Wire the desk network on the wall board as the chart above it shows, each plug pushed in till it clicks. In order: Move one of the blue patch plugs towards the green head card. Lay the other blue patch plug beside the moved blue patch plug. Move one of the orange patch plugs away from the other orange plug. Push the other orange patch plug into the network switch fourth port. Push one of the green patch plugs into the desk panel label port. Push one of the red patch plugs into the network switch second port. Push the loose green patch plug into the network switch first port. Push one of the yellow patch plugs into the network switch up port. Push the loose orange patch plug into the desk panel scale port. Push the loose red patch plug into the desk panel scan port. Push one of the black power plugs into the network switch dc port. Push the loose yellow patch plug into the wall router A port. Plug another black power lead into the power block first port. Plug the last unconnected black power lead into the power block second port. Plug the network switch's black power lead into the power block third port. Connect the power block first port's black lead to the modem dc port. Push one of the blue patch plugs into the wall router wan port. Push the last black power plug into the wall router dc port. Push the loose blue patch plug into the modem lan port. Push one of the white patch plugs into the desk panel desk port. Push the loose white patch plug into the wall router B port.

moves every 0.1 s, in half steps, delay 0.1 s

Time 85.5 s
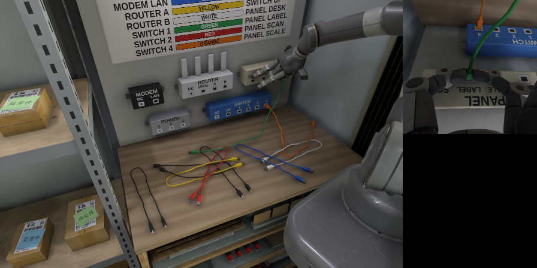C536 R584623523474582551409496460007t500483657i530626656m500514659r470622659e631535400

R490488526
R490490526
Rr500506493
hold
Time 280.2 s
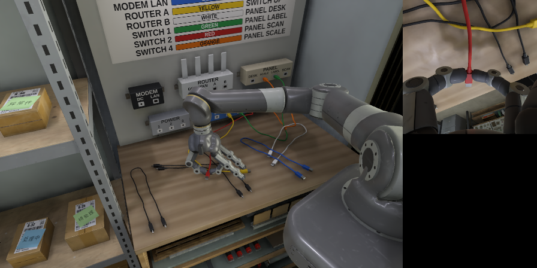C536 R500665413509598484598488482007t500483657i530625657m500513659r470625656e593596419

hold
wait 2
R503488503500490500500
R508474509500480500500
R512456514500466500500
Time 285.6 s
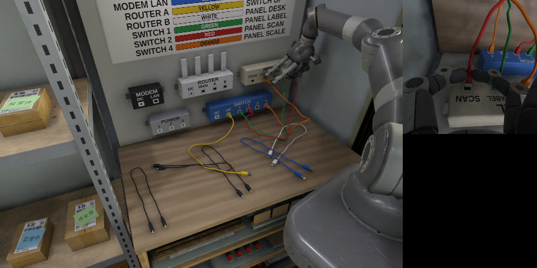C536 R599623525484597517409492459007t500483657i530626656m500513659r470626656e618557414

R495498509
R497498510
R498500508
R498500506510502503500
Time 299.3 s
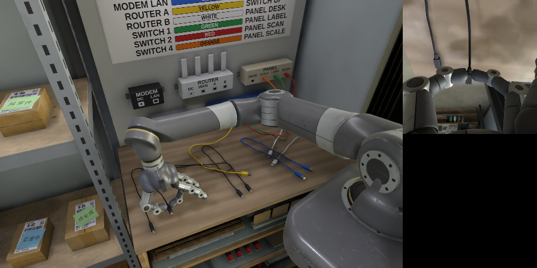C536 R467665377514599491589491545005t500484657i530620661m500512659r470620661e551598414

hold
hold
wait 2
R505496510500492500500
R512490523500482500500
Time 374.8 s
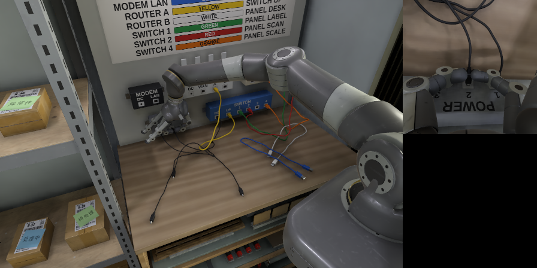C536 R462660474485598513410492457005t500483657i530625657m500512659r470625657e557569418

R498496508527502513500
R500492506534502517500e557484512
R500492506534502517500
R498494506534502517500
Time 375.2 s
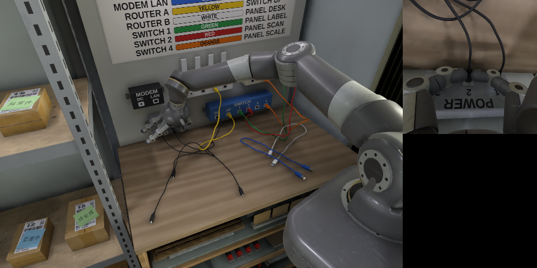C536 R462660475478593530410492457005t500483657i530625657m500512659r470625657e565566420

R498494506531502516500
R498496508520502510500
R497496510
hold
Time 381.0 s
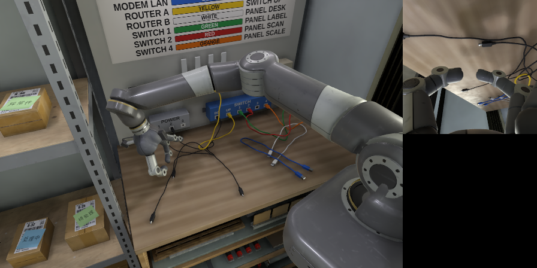C536 R463653411533594501523491597021t500476658i530625656m500521660r470623659e537569410

R493510441503578509500e533562515
R487512440504576508500e528566511
R486514439506576506500e522566505
R482516436507578504500e519568500
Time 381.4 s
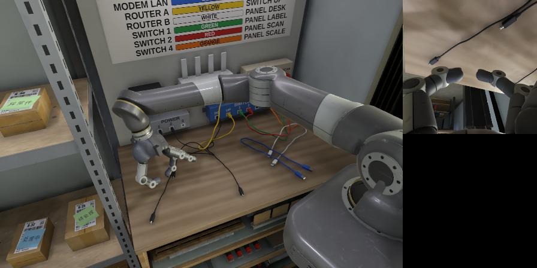C536 R461656397522597487575491565021t500476658i530625656m500521660r470623659e544581414

R478516437507578504500e513566493
R479518439508572502500e502562488
R478516443508568502500e498558485
R483512455506554502500e496546486
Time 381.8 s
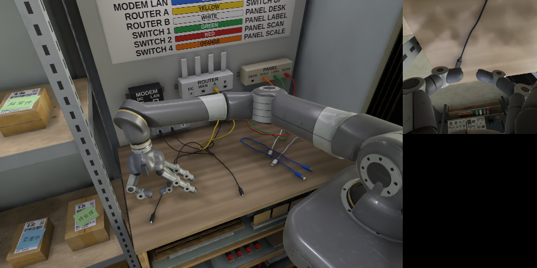C536 R456659383511598484599491511021t500476658i530625656m500521660r470623659e546596412

R491508470504534499500e495526490
R496504486502518501500e497512495
Re501508498
R500500500500500500500
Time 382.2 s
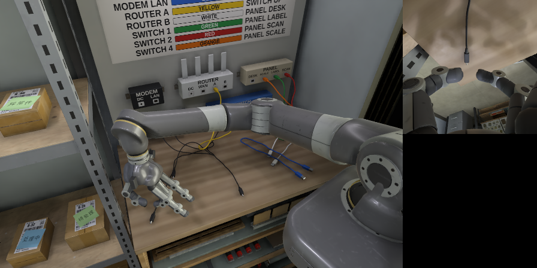C536 R453662376505599485598492481021t500476658i530625656m500521660r470623659e545602410

hold
hold
hold
hold
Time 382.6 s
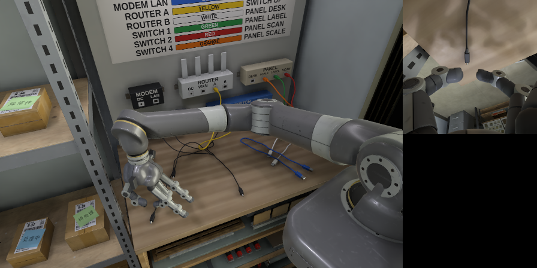C536 R453662376505599485598492481021t500476658i530625656m500521660r470623659e545603410

R502500501
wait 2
R499512502500498500500
R499528504500496500500
R498546506500494500500
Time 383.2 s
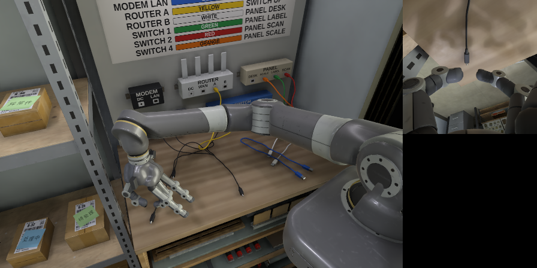C536 R453663376505599485598492481021t500476658i530625656m500521660r470623659e545603410

R498556508500492500500
R499552504500492500500
R499538502500496500500e501524490
R499524502500498500500
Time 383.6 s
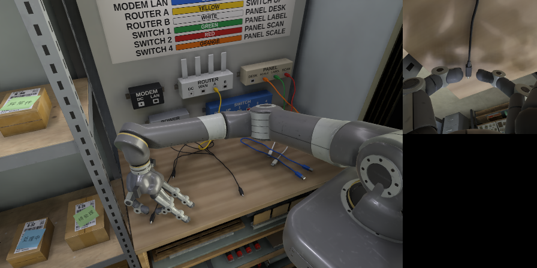C536 R453674377507599485599491487021t500476658i530625656m500521660r470623659e545607408

R502514501
hold
hold
Rt500500501
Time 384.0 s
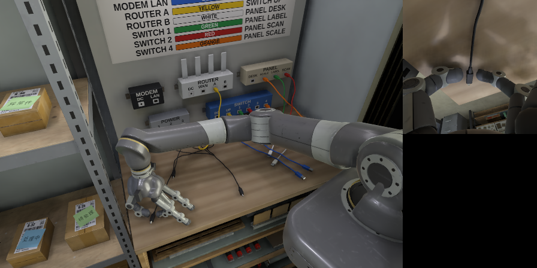C536 R453677378507599485599491488021t500477657i530625656m500521660r470623659e545610407

R500502500
Rt500505501m500496500
Rm500495500
Rm500495500
Rt500503500m500495500
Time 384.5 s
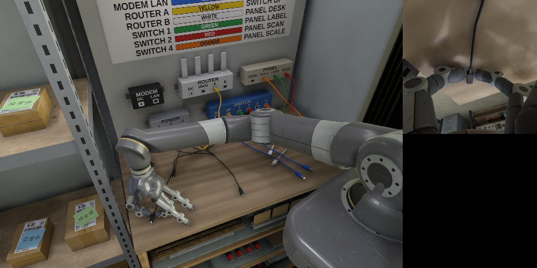C536 R453677378506599485599492488014t500480658i530625656m500518660r470623659e545610407

Rt500503500m500495500
Rt500503500m500495500
Rt500502499i500498501m500494497r500501499
Rt500509494i500493506m500482488r500498501
Rt500516489i500493506m500472479r500495504
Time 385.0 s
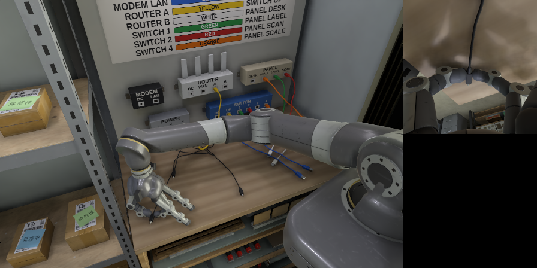C536 R453677378507599485599492488008t500482658i530625657m500514661r470623659e545610407

Rt500518488i500492506m500471478r500493506
Rt500519489i500492506m500470479r500494505
R500492500i500492506r500495503
R500480500i500492505r500495503
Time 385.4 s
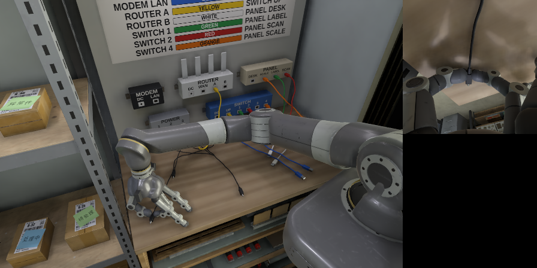C536 R453677378507599485599491488005t500484656i530615664m500512659r470614666e545610407

R500462500t500519488i500492505
R502448501i500492505r500502499
R500452500i500492505
R500464500i500492504r500504497
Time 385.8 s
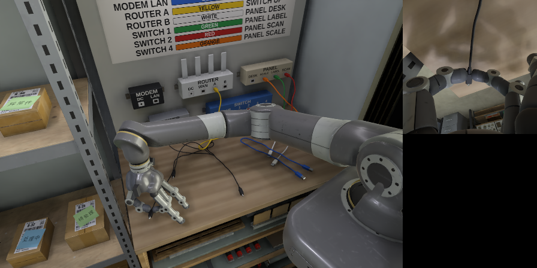C536 R453670378507599485599491488005t500484657i530606670m500512659r470604673e545605409

R500482500i500492504
hold
hold
Ri500509495r500508495
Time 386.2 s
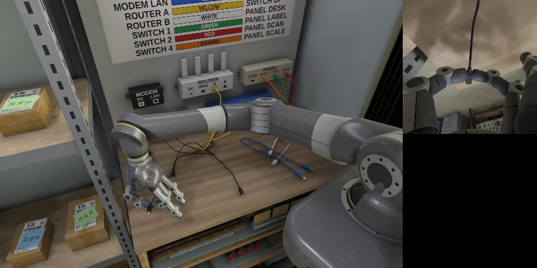C536 R453665378507599485599491488005t500484657i530596675m500512659r470602674e544602410

Ri500519489r500508495
Ri500519488r500508495
Ri500518487r500508494
Ri500514489r500508494
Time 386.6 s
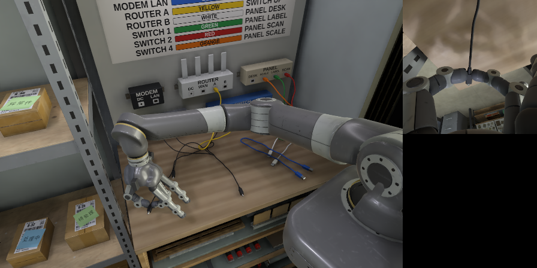C536 R453665378507599485599491488005t500484657i530614665m500512659r470610669e544602410

Ri500509493r500507494
Ri500506495r500507494
Rr500507494
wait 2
R500496508500492500500
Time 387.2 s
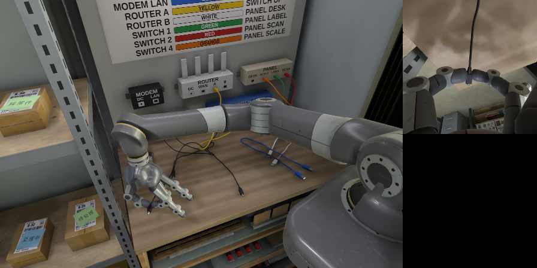C536 R453665378507599485599491488005t500484657i530626655m500512659r470614666e544602410

R500492521500480500500e495486503
R498488539500464500500
R497484551500452500500
R495480561500442500500
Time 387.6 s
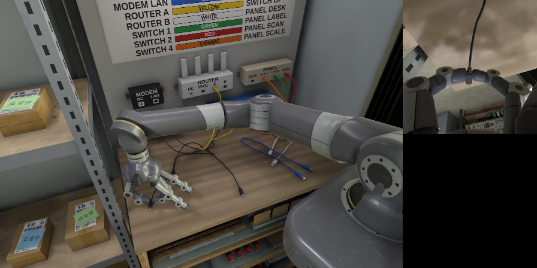C536 R453663383509599486600491504005t500484657i530626655m500512659r470614666e543598411

R496480568500436500500e486444504
R496478572500436500500e485446502
R497478570500434500500e487446500
R497478570502434501500e492452500
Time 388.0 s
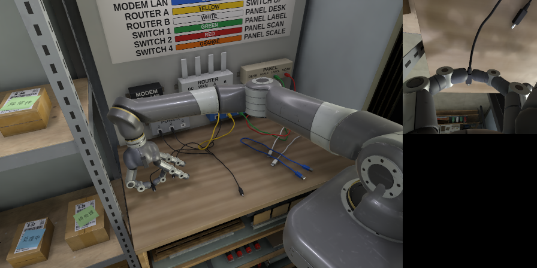C536 R452659398515599492587491549005t500484657i530626655m500512659r470614666e540585412

R498480568502434501500e496458499
R505480564500434500500e497460501
R511482558500434500500
R517484552500434500500
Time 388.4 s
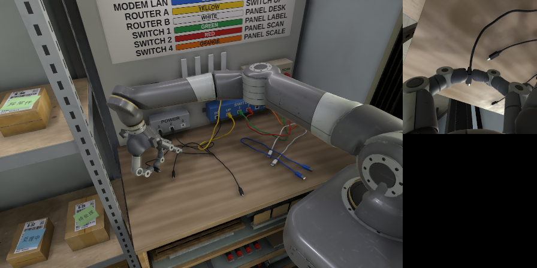C536 R452654413517599500551491586005t500484657i530626655m500512659r470614666e539575411

R526484546501436498500e528472511
R529488542501436498500e536478513
R529490542501434498500e538476514
R527492542501434498500e536478513
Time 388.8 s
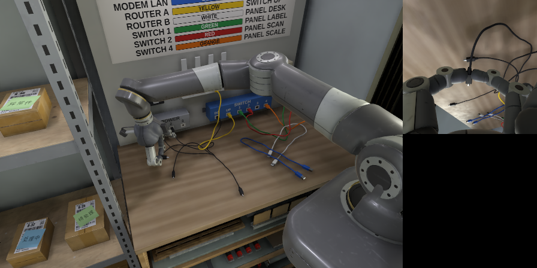C536 R457652424515598508502491600005t500484657i530626655m500512659r470614666e544569414

R529498542501436498500
R529498542500436500500
R529498542500436500500
R529500542501436498500e549488511
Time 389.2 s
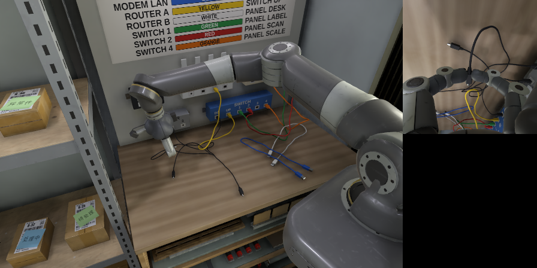C536 R463651434510598515452491588005t500484657i530626655m500512659r470614666e553564417

R527500542503434499500e551496512
R529500542502434501500e553498512
R529500542500436500500e551496510
R529504542500436500500e550496507
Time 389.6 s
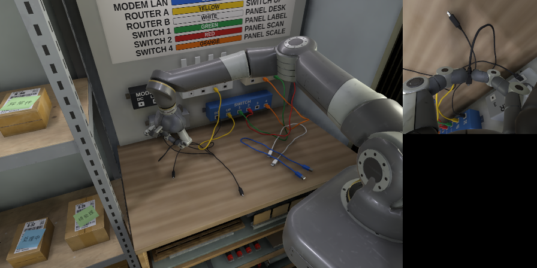C536 R469651443502598519415491552005t500484657i530626655m500512659r470614666e564562420

R529510542502434501500e550502507
R531516543502434501500e548510507
R531522543502436501500e544516505
R526526544502440501500e539518504
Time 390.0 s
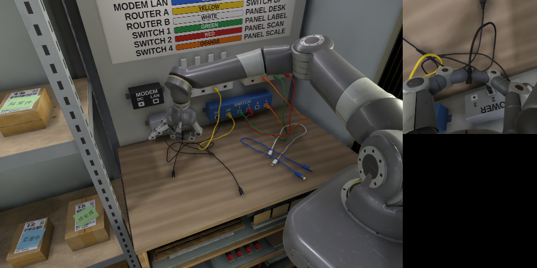C536 R475653453492598518400491504005t500484657i530626655m500512659r470614666e575563421

R520526544502446501500e524520503
R510522549502458501500e508522502
R500518552502472501500e493526502
R488514551500486500500
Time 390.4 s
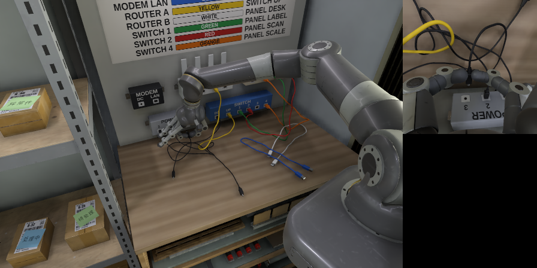C536 R480658463485598515407491463005t500484657i530626655m500512659r470614666e581567422

R483510547500496500500
R487508534
R492504520
R496500511
